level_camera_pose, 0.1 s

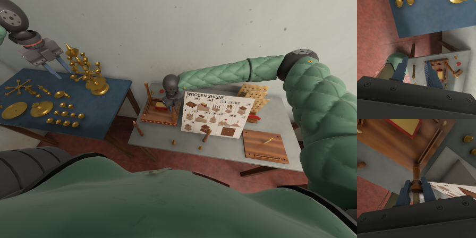R -34 622 452, 0 100 0, 80 0 59, 25. L -523 357 457, 0 100 0, 52 0 86, 40. Base. Head 9 59. Camera 1590, 0 86 51, 100 0 0
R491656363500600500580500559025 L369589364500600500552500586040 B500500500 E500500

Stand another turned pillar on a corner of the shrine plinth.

R491657363500600500580500559000
